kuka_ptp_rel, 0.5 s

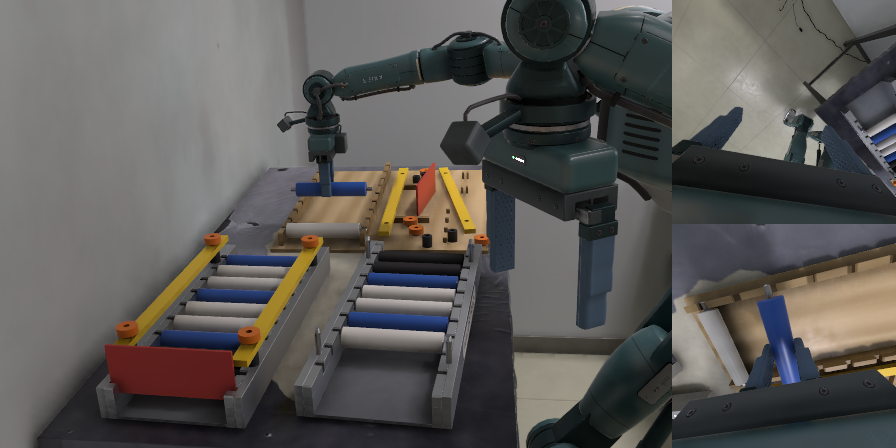R joints 87 53 -100 43 -83 81 0, 539 -538 83, -1 -1 -100, -17 -98 1, 28. L joints 134 83 -107 102 -79 115 -139, 355 459 310, -1 0 -100, 35 -93 0, 110. Torso joints 330. Base. Camera 514 1055 590, 1 -94 -35, -100 1 -6

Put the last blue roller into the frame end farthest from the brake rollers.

R: PTP_REL {A1 7.39, A2 3.55, A3 -1.57, A4 22.72, A5 -1.83, A6 3.92, A7 19.82}
R: GRIP(22.4)
